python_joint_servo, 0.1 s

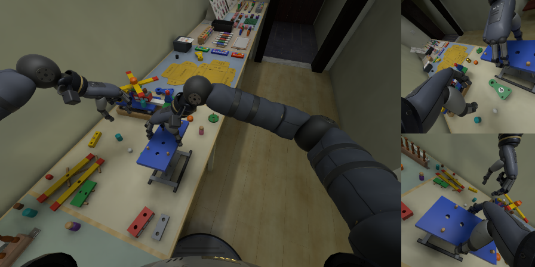R joints 69 14 -73 97 73 -66 8, 452 120 181, -13 4 -99, 30 95 0, 91, tips 15 -7 124, 23 99 125, 7 100 125, -10 43 56, -22 42 51. L joints 70 68 -65 105 92 -61 -13, 531 280 223, 1 0 -100, -69 72 0, 46, tips 15 -17 124, 24 -77 125, 6 -77 125, -10 -41 66, -22 -39 59. Torso joints 676. Base. Head 0 52. Camera 126 0 621, 62 0 -78, 0 -100 0
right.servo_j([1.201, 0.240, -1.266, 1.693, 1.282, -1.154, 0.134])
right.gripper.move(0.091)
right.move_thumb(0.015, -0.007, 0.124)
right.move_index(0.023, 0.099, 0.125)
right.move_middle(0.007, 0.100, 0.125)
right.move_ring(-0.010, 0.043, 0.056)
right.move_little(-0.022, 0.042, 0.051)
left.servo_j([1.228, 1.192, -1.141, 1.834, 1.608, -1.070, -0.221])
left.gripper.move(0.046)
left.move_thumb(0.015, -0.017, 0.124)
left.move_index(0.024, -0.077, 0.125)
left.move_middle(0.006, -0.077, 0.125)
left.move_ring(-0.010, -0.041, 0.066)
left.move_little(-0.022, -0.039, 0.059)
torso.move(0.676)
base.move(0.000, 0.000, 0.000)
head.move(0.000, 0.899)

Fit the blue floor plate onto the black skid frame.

right.servo_j([1.199, 0.241, -1.266, 1.692, 1.285, -1.153, 0.127])
right.gripper.move(0.076)
right.move_thumb(0.016, 0.020, 0.126)
right.move_index(0.022, 0.080, 0.127)
right.move_middle(0.007, 0.090, 0.125)
right.move_little(-0.021, 0.041, 0.052)
left.move_middle(0.006, -0.078, 0.126)
left.move_ring(-0.010, -0.041, 0.065)
head.move(-0.002, 0.896)
